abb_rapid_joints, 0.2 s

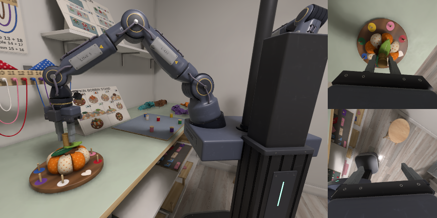R joints 9 7 -2 88 -20 82 -8, 407 -367 372, 0 0 -100, 0 -100 0, 110. L joints 100 32 0 73 5 55 -120, -25 715 136, 0 0 -100, -30 -95 0, 35. Torso joints 577. Base. Camera -573 421 378, 97 -12 -23, -11 -99 3
T_ROB_R: MoveAbsJ [8.8,7.1,-2.0,87.8,-19.7,81.7,-8.5], vmax, fine, tool0;
T_ROB_R: g_MoveTo 110.0;
T_ROB_L: MoveAbsJ [100.2,31.7,-0.3,73.4,4.6,55.4,-119.8], vmax, fine, tool0;
T_ROB_L: g_MoveTo 34.8;
Set_torso [576.6];
Set_base [0.0,0.0,0.0];

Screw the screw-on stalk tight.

T_ROB_L: MoveAbsJ [96.5,31.7,-6.4,73.5,8.9,55.6,-94.6], vmax, fine, tool0;
Set_base [0.0,0.1,0.0];
